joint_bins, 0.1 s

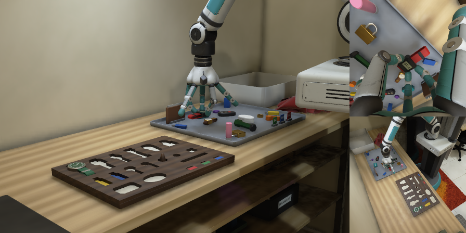R joints 10 36 108 -1 35 15, 560 -88 854, 0 -1 -100, 91 -41 0, 35, tips 0 -27 147, 113 -37 129, 15 20 147, -14 21 147, -113 -37 129. Torso joints 680. Base. Camera -108 1140 1179, 52 -82 -24, -85 -53 -1

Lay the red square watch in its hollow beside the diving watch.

117 128 128 128 128 118 33 128 128 128 128 128 128 128 128 128 128 128 128 128 128 128 128 128 128 128
